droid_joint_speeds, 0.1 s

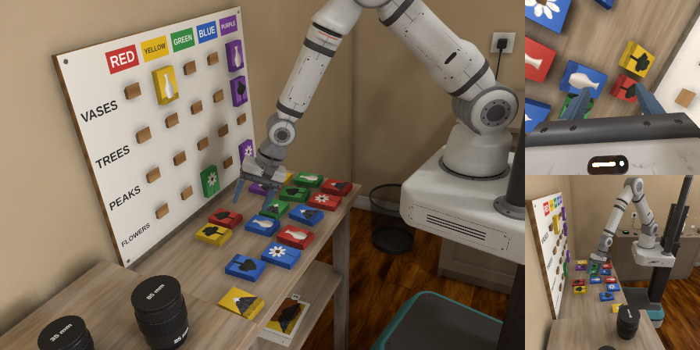R joints -42 38 114 -2 2 -91, 491 385 851, 32 29 -90, 64 64 43, 72. Torso joints 500. Camera -200 1028 1436, 62 -63 -47, -74 -66 -9

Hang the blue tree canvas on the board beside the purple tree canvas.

[-0.17, 0.09, -0.28, 0.28, 0.52, -0.72, 0.34, 0.000]
